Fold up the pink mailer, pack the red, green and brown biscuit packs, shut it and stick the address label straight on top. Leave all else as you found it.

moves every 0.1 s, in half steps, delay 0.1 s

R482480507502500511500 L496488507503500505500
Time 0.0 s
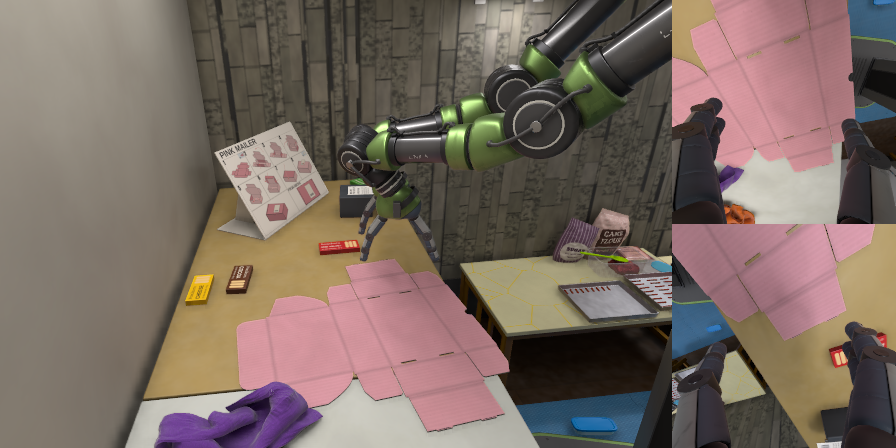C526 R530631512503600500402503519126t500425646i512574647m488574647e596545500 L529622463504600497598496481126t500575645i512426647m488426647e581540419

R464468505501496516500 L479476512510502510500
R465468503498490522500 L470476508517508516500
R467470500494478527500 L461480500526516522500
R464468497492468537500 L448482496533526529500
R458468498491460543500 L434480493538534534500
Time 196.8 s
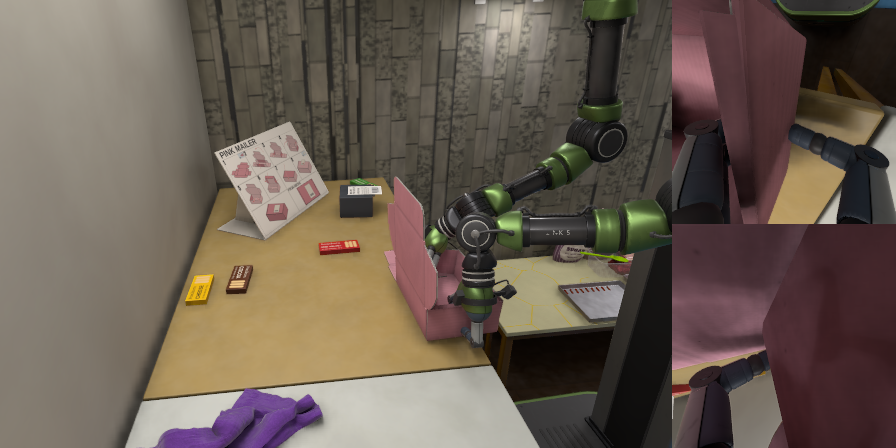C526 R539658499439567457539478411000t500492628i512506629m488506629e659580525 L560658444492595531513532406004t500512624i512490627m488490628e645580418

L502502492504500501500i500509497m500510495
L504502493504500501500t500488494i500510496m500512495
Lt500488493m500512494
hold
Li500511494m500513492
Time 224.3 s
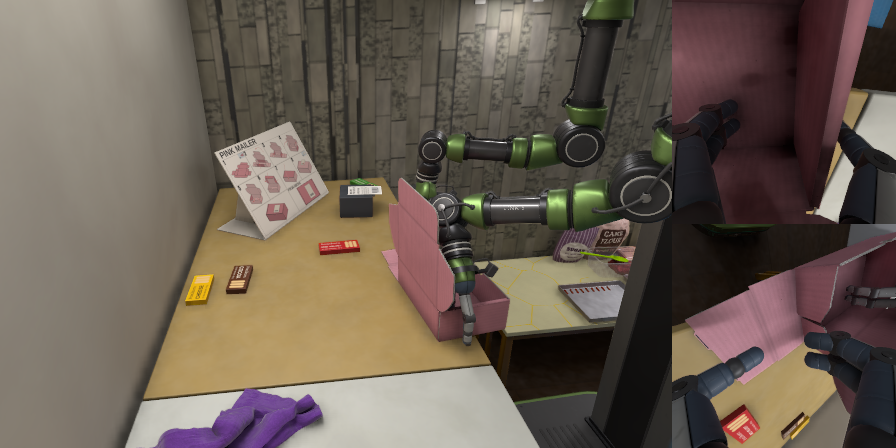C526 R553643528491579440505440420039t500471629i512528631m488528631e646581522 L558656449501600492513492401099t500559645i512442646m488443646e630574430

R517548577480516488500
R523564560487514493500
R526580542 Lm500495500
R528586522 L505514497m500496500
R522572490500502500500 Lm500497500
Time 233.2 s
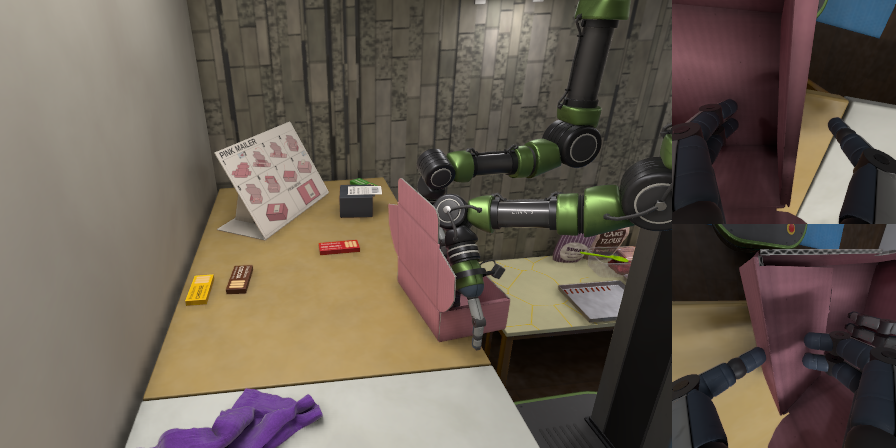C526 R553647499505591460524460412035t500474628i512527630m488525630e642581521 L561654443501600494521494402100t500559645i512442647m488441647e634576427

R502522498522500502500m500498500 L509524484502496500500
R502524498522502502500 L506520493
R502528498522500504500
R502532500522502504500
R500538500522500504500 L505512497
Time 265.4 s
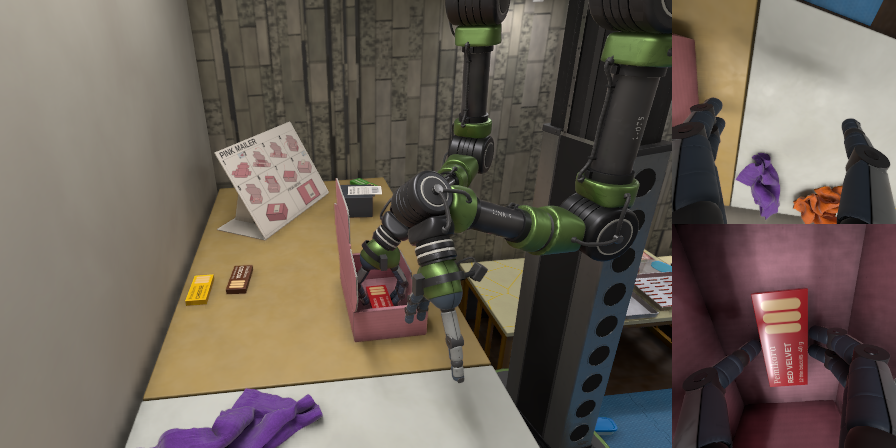C526 R519657475500600500599500512053t500465645i512536646m488535647e591593548 L535626400500600500528500404126t500575646i512426646m488426647e616593436

Rt500498500
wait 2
R508476500t500491500i500508500m500508500
R512446500t500487500i500513500m500513500
R518406502500498500500i500511500m500511500
R522378511
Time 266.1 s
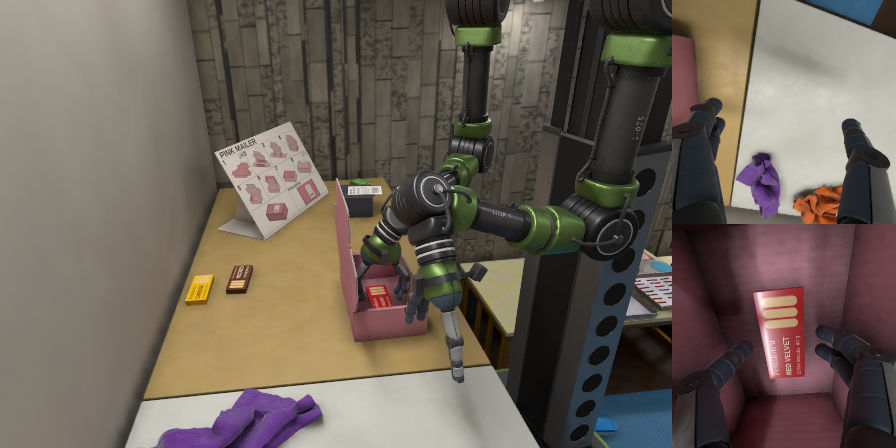C526 R520652474500600500599500512074t500454645i512545647m488545647e591593549 L535626400500600500528500404126t500575646i512426646m488426647e616593436

R519376539500502500500
R511392576500510500500
R497430614500520498500
R486466640500530498500
R481490653500536500500
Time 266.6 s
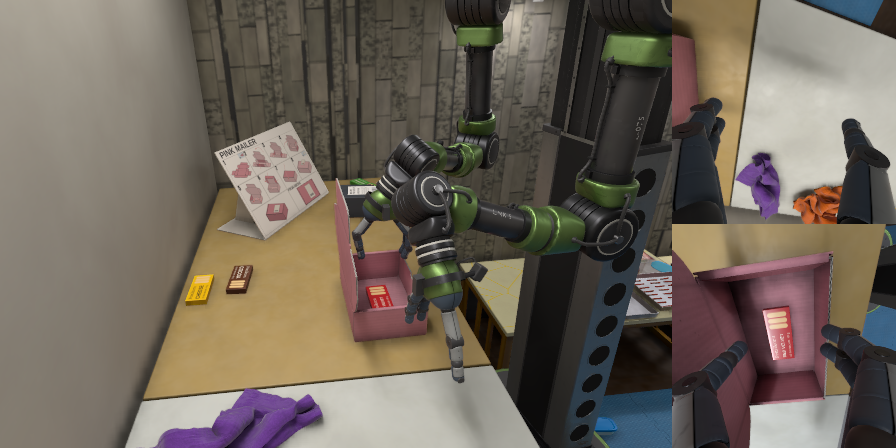C526 R521630487500600499600500506081t500450645i512548646m488548647e596592554 L535626400500600500528500404126t500575646i512426646m488426647e616593436

R478502659502542500500
R478504661502546500500
R474506660502548500500
R466506656502550500500
R453506650502548500500
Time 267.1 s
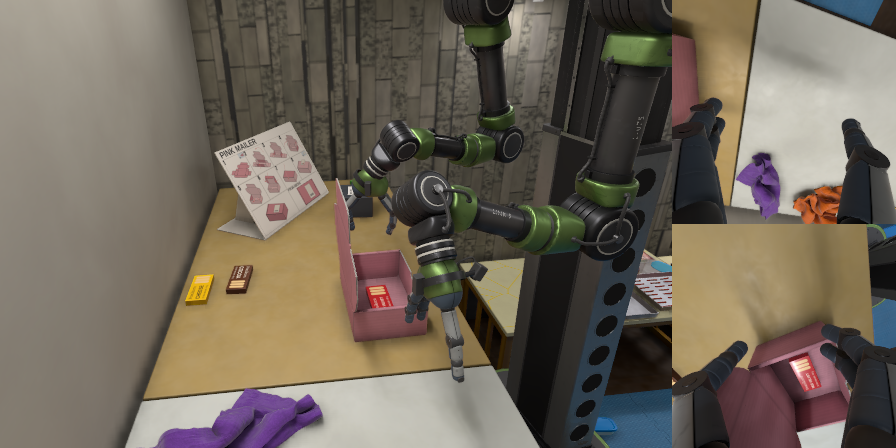C526 R516629519501600499597499477081t500450645i512548646m488548647e611589557 L535626400500600500528500404126t500575646i512426646m488426647e616593436

R419506616502534502500
R386504577
R357504540504502503500
R344502515502492500500
R340500496502486500500
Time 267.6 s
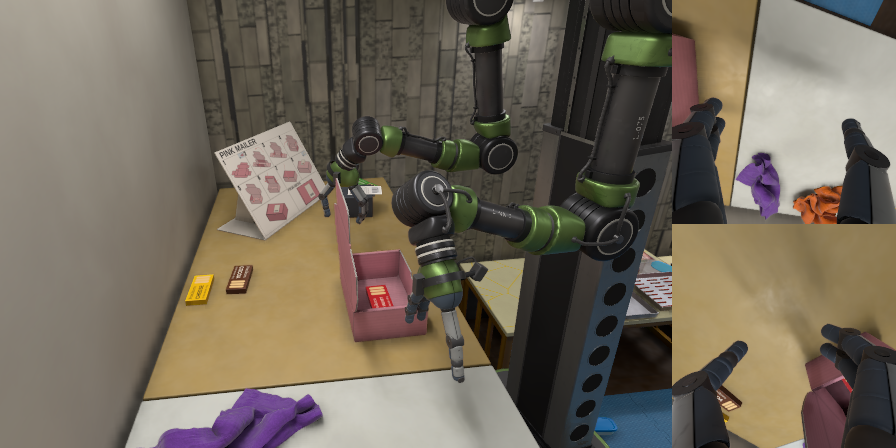C526 R500630536500600499592499460081t500450645i512548646m488548647e604592545 L535626400500600500528500404126t500575646i512426646m488426647e616593436

R343498478502480502500
R352496456502474502500
R363496433500468502500
R368496414500466502500
R372496405500466502500
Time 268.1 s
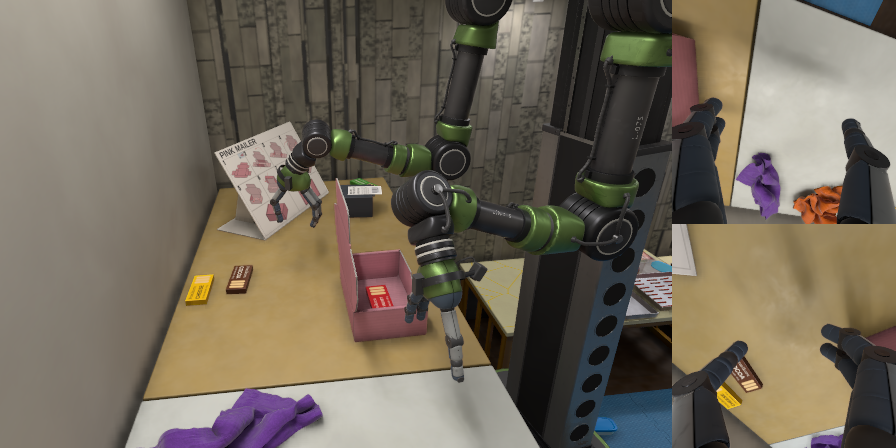C526 R465630530501600500597499476081t500450645i512548646m488548647e573592540 L535626400500600500528500404126t500575646i512426646m488426647e616593436

R375496401500466502500
R377498402500468502500
R385514403498474502500
R397532414498480502500
R431554439
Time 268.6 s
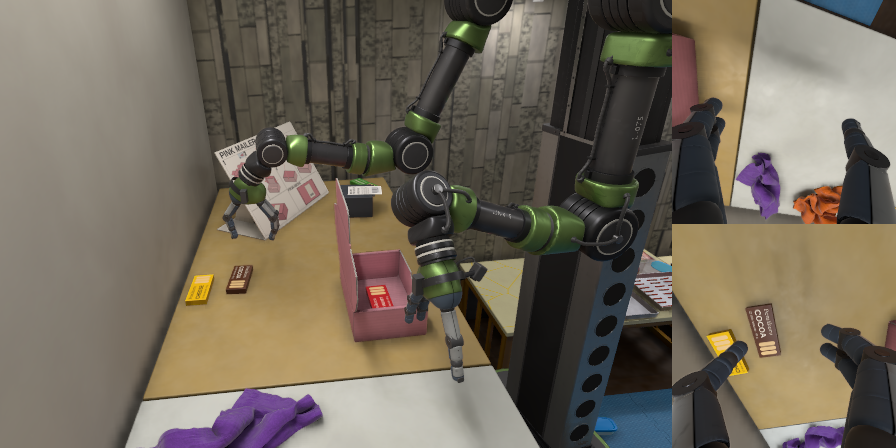C526 R439631510501600500600499498081t500450645i512548646m488548647e547584533 L535626400500600500528500404126t500575646i512426646m488426647e617593436

R466564469500494502500
R492552488
hold
hold
hold
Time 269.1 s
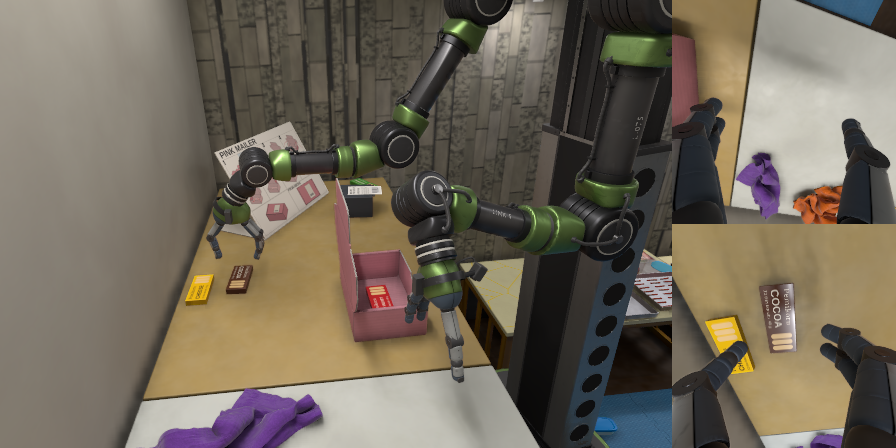C526 R432640504500600500600500502081t500450645i512548646m488548647e538578529 L535626400500600500528500404126t500575646i512426646m488426647e617593436

hold
R504502503
hold
R504502503
R503512505
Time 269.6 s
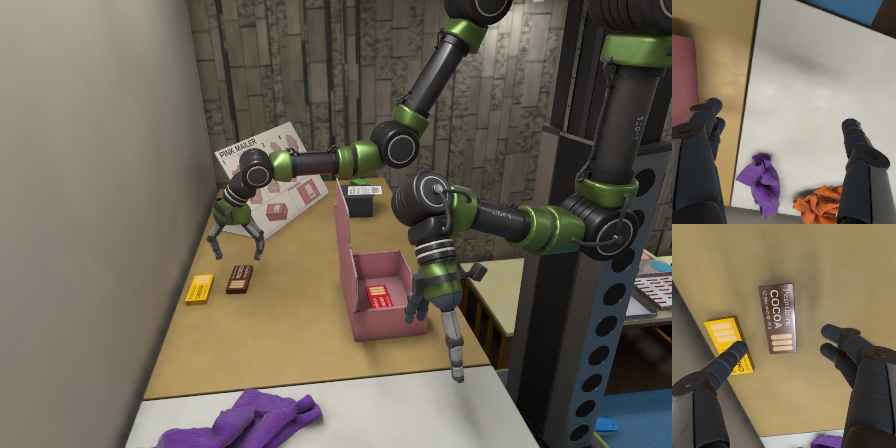C526 R432640504500600500600500502081t500450645i512548646m488548647e538579529 L535626400500600500528500404126t500575646i512426646m488426647e617593436

R501526504
R497540505500502502500
R494548507
R491550504499502504500
R489544502499502506500
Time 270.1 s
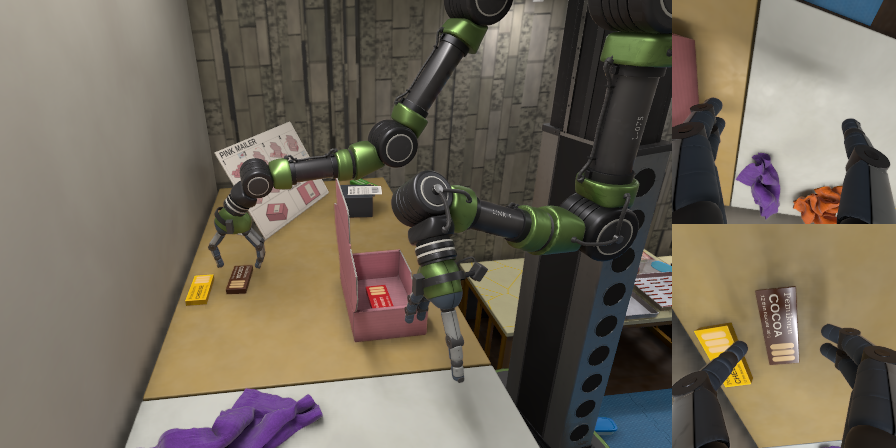C526 R431647505501600500600499501081t500450645i512548646m488548647e537578529 L535626400500600500528500404126t500575646i512426646m488426647e617593436

R488530500
R490514498498500508500
R488496498
hold
hold
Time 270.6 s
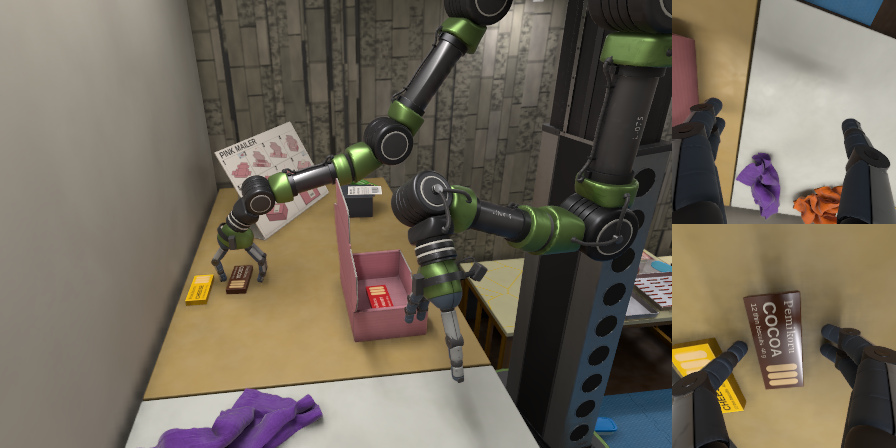C526 R432658506501600501600499501081t500450645i512548646m488548647e534576528 L535626400500600500528500404126t500575646i512426646m488426647e617593436

R482470496
Rt500504501m500504500
Rt500506502m500505501
Rt500508501i500494500m500495500
Ri500494501
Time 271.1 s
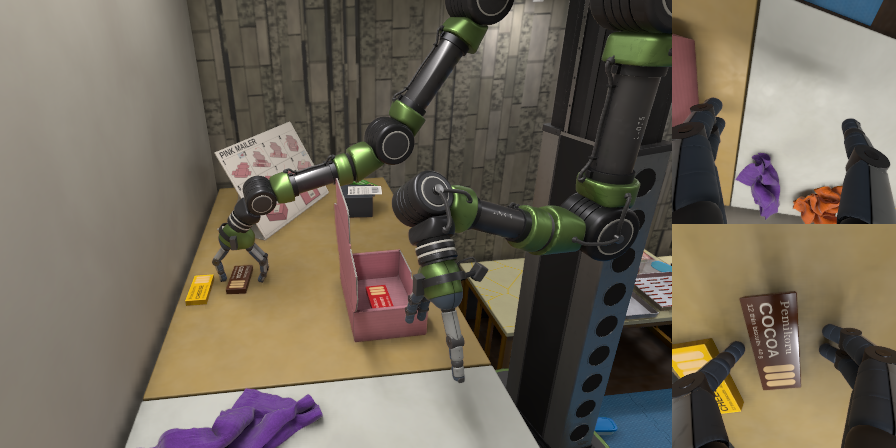C526 R433658506501600501600499501084t500447645i512549646m488546646e534576528 L536626400500600500528500404126t500575646i512426646m488426647e616593436

Rt500507501i500494501m500494501
Rt500508501i500494501m500494501
hold
Rt500508501i500495500m500495500
Rt500508501
R472470496i500495500
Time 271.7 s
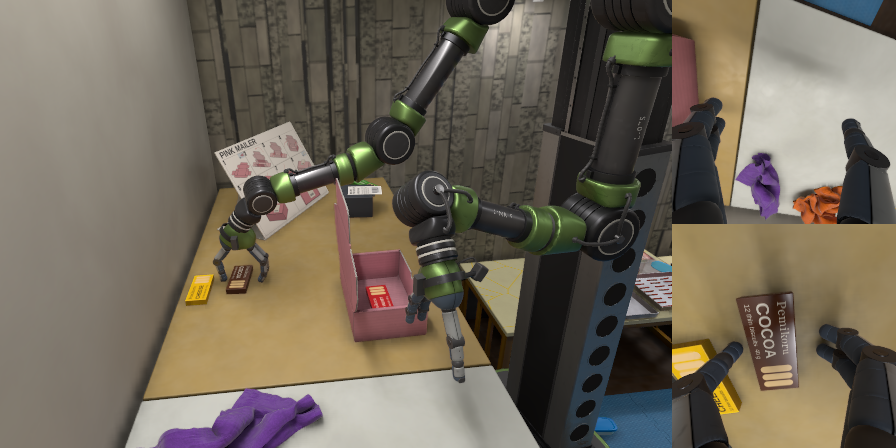C526 R433658506502600501600498501083t500445644i512546646m488544646e534576528 L536626400500600500528500404126t500575646i512426646m488426647e616593436

Ri500495500m500494500
Ri500499500m500499500
Rm500499501
Rt500504502i500499501m500499501
Rt500508502i500496501m500496501
R472470496t500509502i500495501m500495501
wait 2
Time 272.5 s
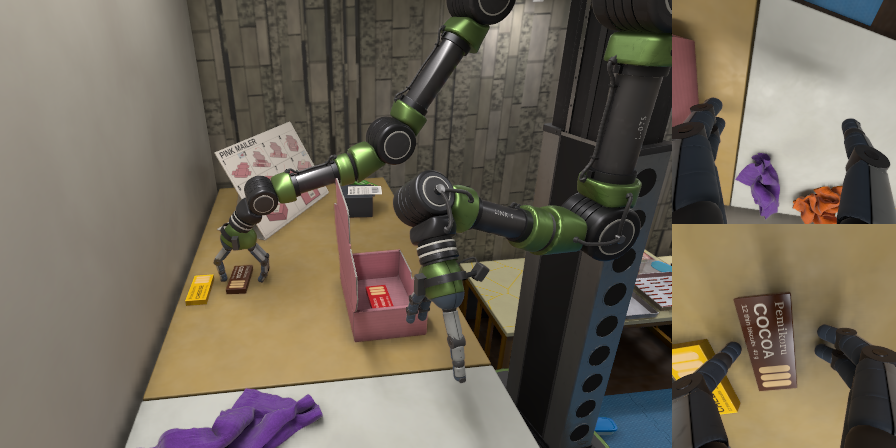C526 R434658506502600501600498501083t500443644i512544646m488542646e534576528 L536626400500600500528500404126t500575646i512426646m488426647e616593436

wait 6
R470472496
hold
hold
Rt500513501i500495500
R470470498t500523500i500487499m500489499
R470468498t500535498i500479498m500481498
Rt500537496i500478497m500479497
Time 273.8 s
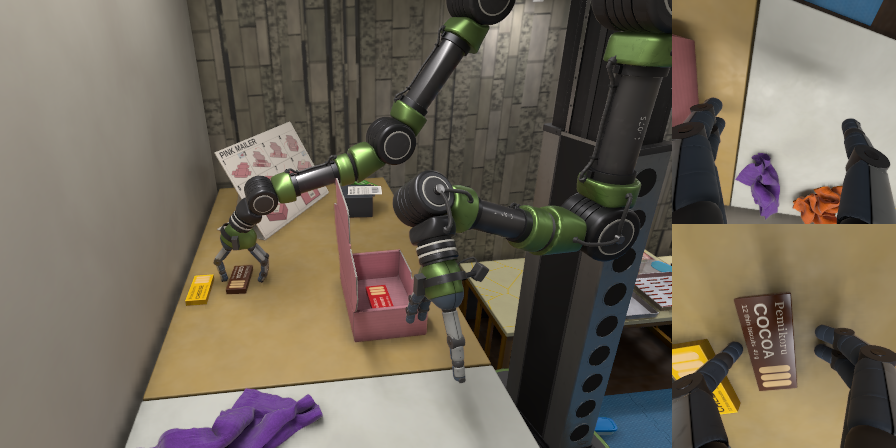C526 R434658506502600501600498501080t500445644i512542646m488542646e534576528 L536626400500600500528500404126t500575646i512426646m488426647e616593436

Rt500528497i500490499m500490499
R479466494t500516498i500491499m500489499
Rt500509501i500496501m500494501
Rt500502502i500502502m500500502
Rt500499502i500505502m500503502
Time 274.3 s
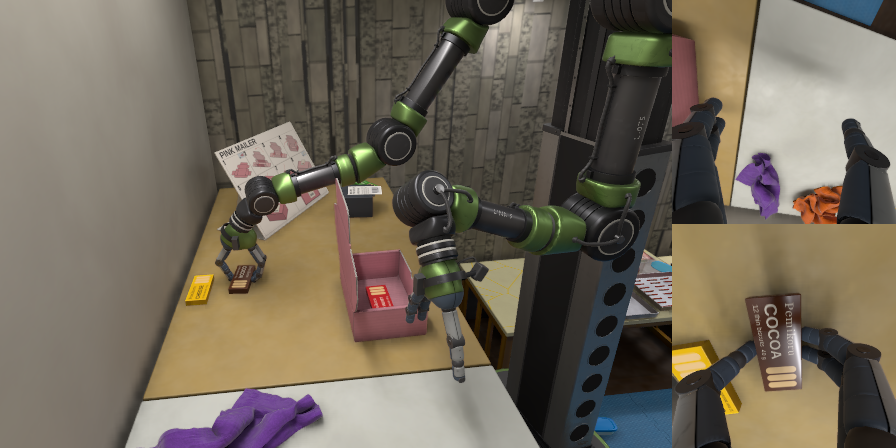C526 R434658506501600501600499501044t500463643i512525645m488524645e535577529 L536626400500600500528500404126t500575646i512426646m488426647e616593436

R471466494
Rt500505501i500503501m500502501
R467464493t500507501i500502501m500501501
hold
R467462493
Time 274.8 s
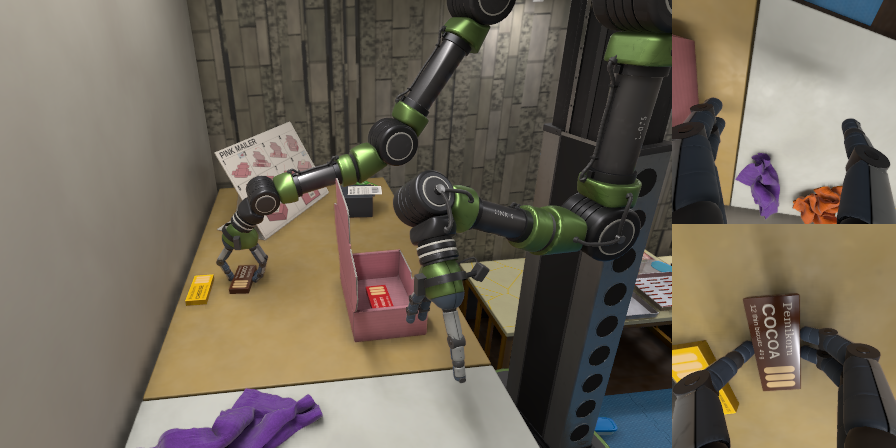C526 R434658506501600501600499501047t500460644i512525645m488524645e535577529 L536626400500600500528500404126t500575646i512426646m488426647e616593436

hold
R469462494
hold
hold
hold
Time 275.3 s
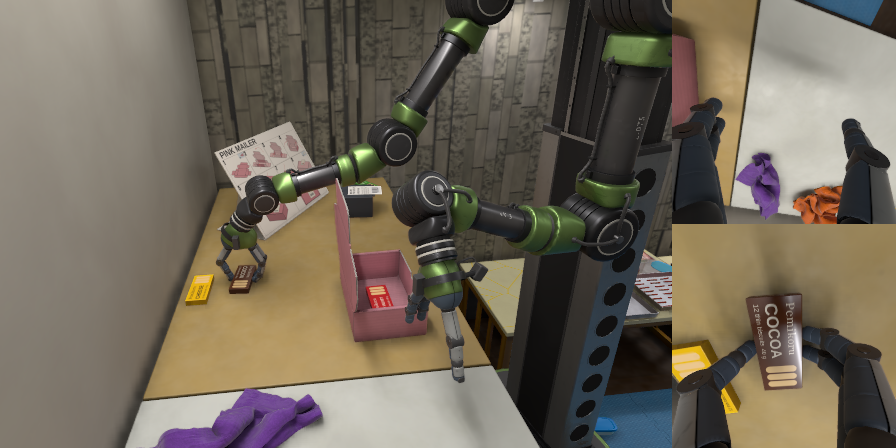C526 R434658506501600501600499501047t500463644i512527646m488526646e536577529 L535626400500600500528500404126t500575646i512426646m488426647e616594436

Ri500498500m500497500
R476464495
Rm500495499
R480462496t500503500i500497499
R488452498499500506500t500504500m500495499
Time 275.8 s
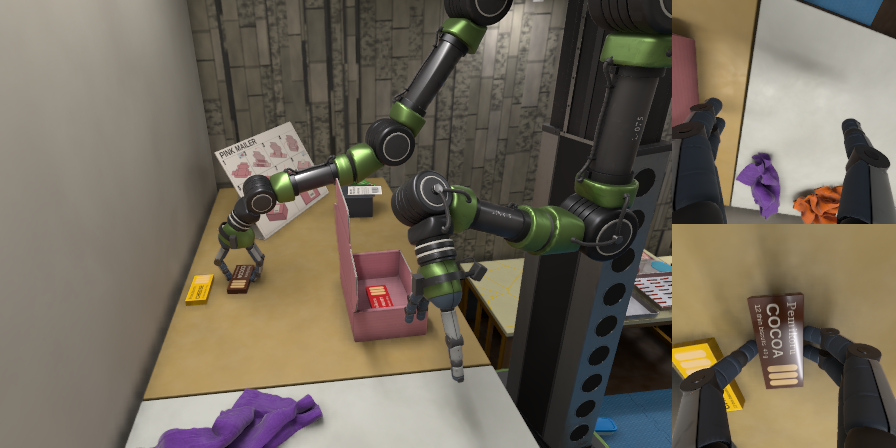C526 R432657506501600500600499501046t500464645i512528646m488527646e535577529 L535626400500600500528500404126t500575646i512426646m488426647e616594436

R494434499499500504500
R494396499
R496360501497502504500
R517350518497508504500
R549370539500514502500
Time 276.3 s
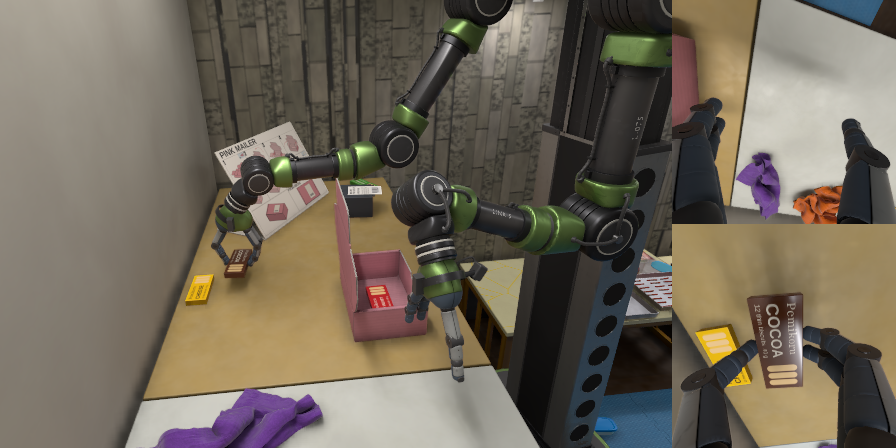C526 R432642506501600500600499500046t500464645i512527646m488526646e537578529 L535626400500600500528500404126t500575646i512426646m488426647e617593436

R589420565500522500500
R617468585500528500500
R633498597500532498500
R639510602500534498500
R641512600500536498500
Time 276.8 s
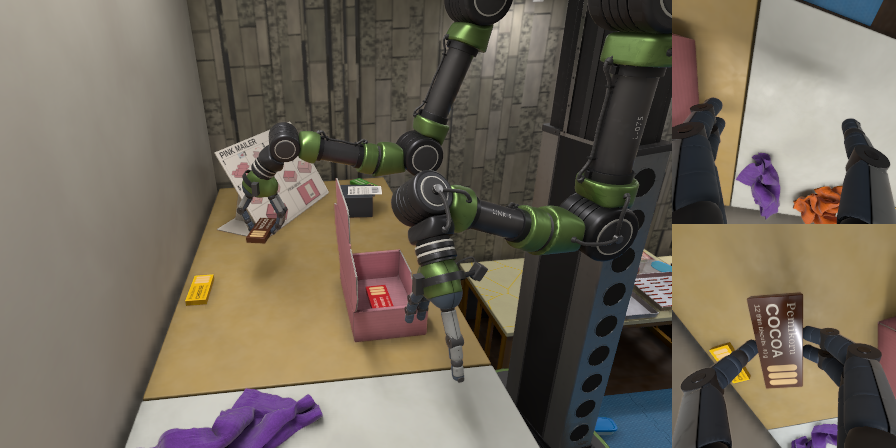C526 R448628518499600499599501486046t500464645i512527646m488526646e554587535 L535626400500600500528500404126t500575646i512426646m488426647e617593436

R642514596500538498500
R649512581500536498500
R657510561500530498500
R666508538502526498500
R669506520502520498500
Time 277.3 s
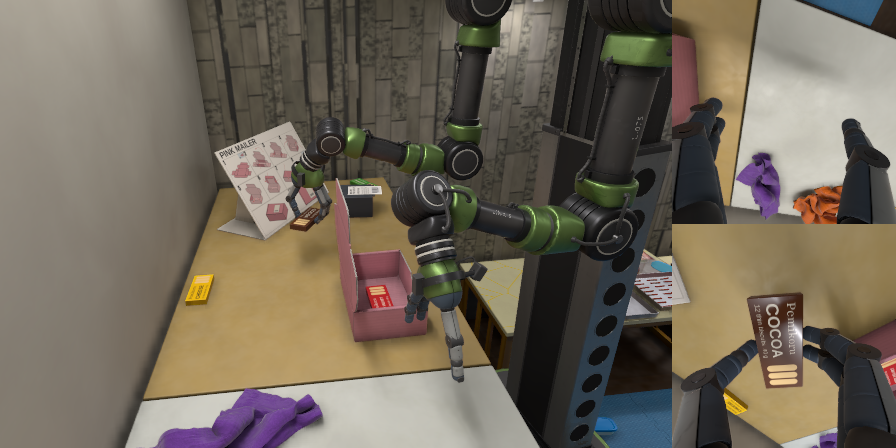C526 R480630536499600499592500461046t500464645i512527646m488526646e581593542 L535626400500600500528500404126t500575646i512426646m488426647e616593436

R671506504500516498500
R664504486500508498500
R632502443500490498500
R596502399500470498500
R560500363500458500500
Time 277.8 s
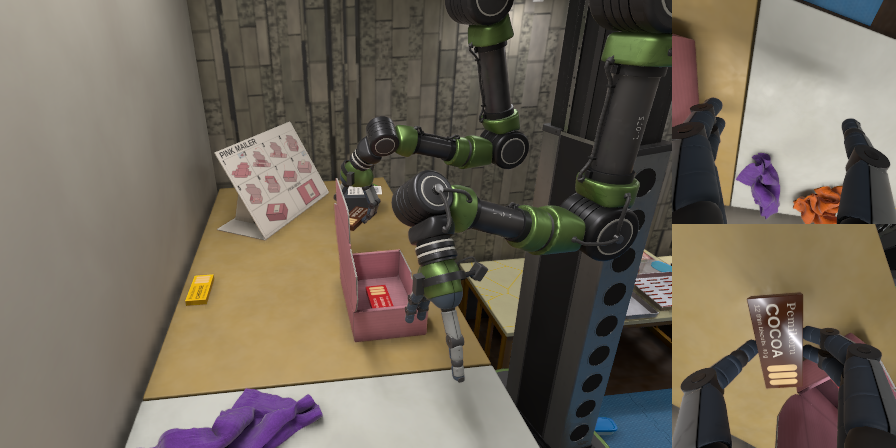C526 R511630532500600500590500456046t500464645i512527646m488526646e612590549 L536626400500600500528500404126t500575646i512426646m488426647e616593436

R540500343498452500500
R530500335498452500500
R528500330498452498500
R527498328498454498500
R528498330498454498500
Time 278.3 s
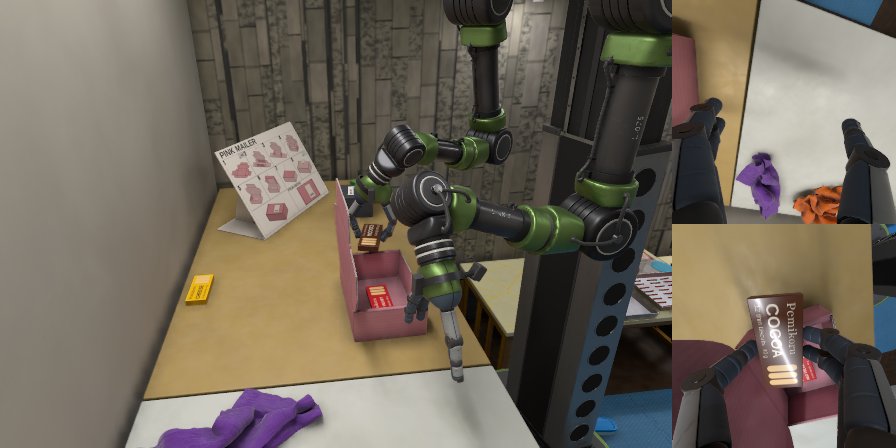C526 R518629502500600501599501487046t500464645i512527646m488526646e605591558 L535626400500600500528500404126t500575646i512426646m488426647e616593436

R525498348498460500500
R522498374498466500500
R515498417498478500500
R509500455
hold
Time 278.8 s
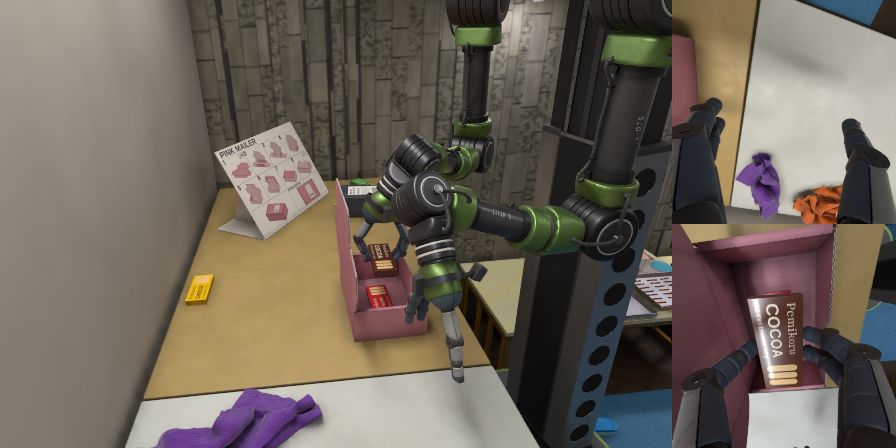C526 R521629476500600500599500510046t500464645i512527646m488526646e591593549 L535626400500600500528500404126t500575646i512426646m488426647e616593436

hold
hold
hold
R502518500
R500540500
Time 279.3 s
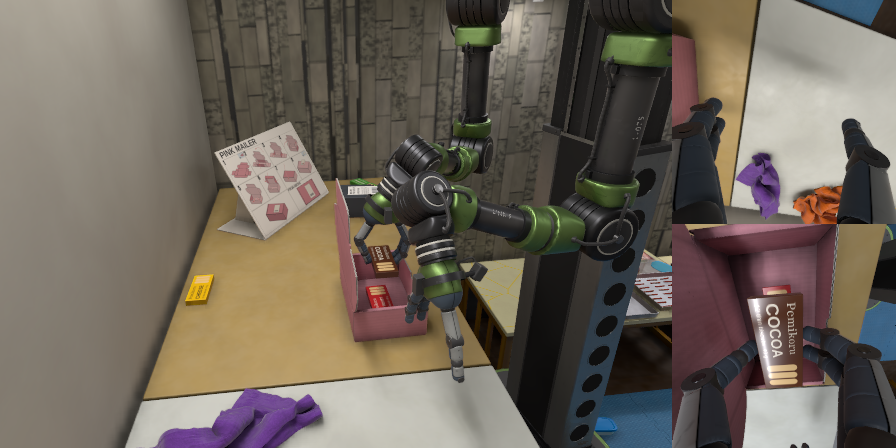C526 R521629475500600500599500511046t500464645i512527646m488526646e591593548 L535626400500600500528500404126t500575646i512426646m488426647e616593436

R498568500
R495588497
R495596497
R495592497
R498572500
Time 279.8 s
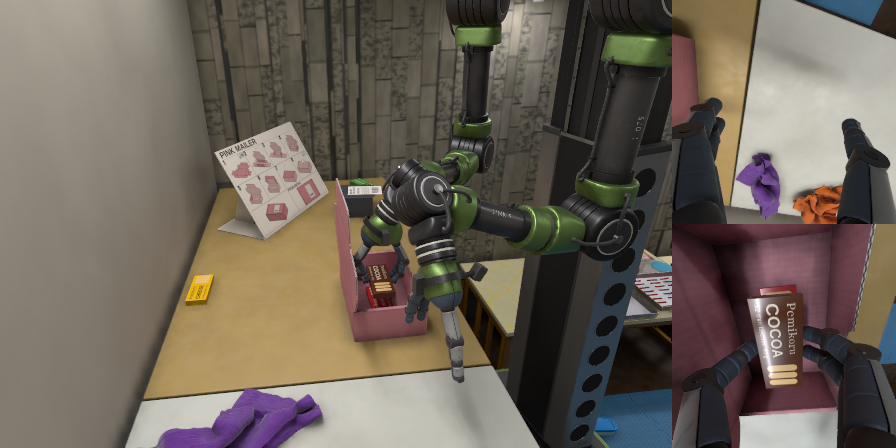C526 R520643474500600500599500511046t500464645i512527646m488526646e591593549 L535626400500600500528500404126t500575646i512426646m488426647e616593436

R500550500
R502532500
R504524501
R504516501
hold
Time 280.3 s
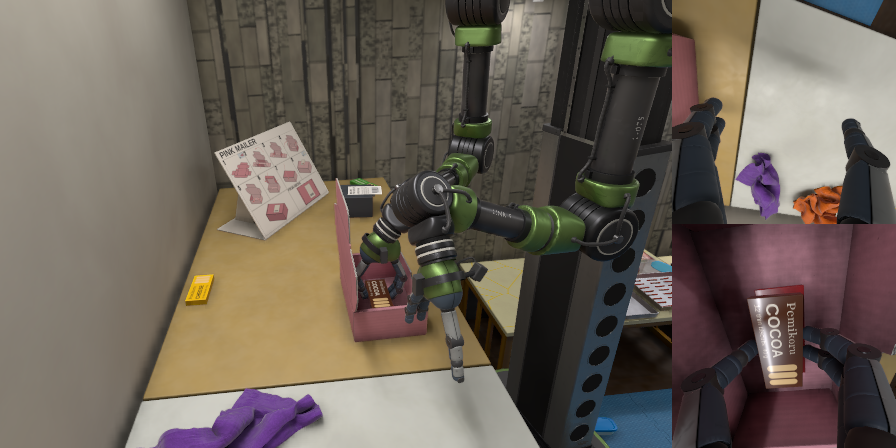C526 R519652474500600500599500511046t500464645i512527646m488526646e591593548 L535626400500600500528500404126t500575646i512426646m488426647e616593436

hold
hold
Rt500503499i500499500m500497499
Rt500501500m500499500
Rt500499500i500501500m500501500
Rt500498500i500502500m500502500
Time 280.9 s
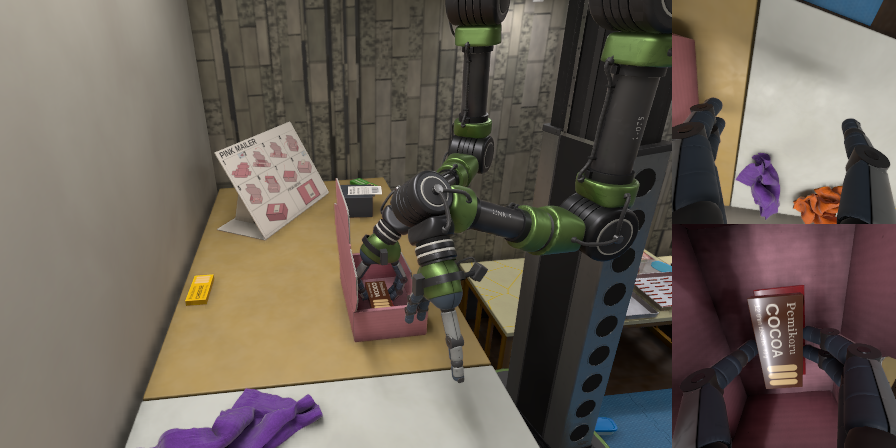C526 R519653474500600500599500511046t500464645i512528646m488527646e591593548 L535626400500600500528500404126t500575646i512426646m488426647e616593436

Rt500497500i500504500m500504500
Rt500496500i500505500m500504500
Ri500507500m500508500
Rt500500501i500506500m500507500
Rt500502500
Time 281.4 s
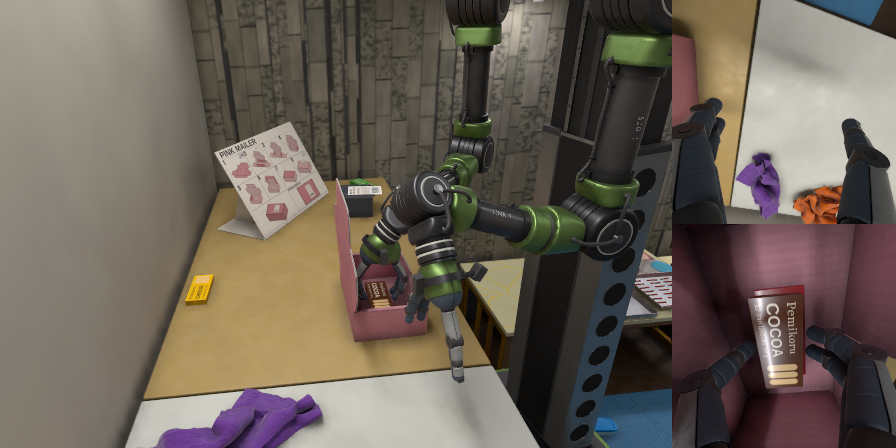C526 R519653474500600500599500511057t500459645i512534646m488533646e591593548 L535626400500600500528500404126t500575646i512426646m488426647e616593436

Rm500503500
Ri500502500
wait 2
R508476502500498500500t500492500i500509500m500509500
R514446503t500488500i500512500m500512500
R521404508
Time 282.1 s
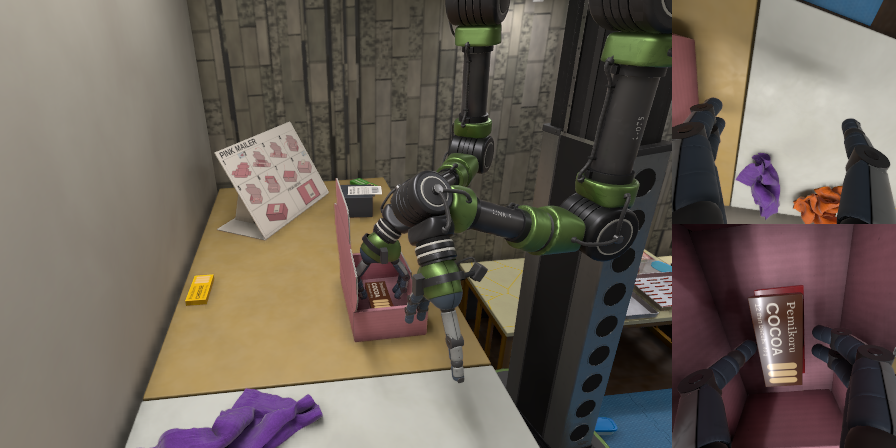C526 R520651474500600500599500512066t500458645i512541646m488541647e591593549 L535626400500600500528500404126t500575646i512426646m488426647e616593436

R524378521
R516390560500512500500t500498500i500502500
R504420603500526500500
R488458638502546498500
R478484657502560498500
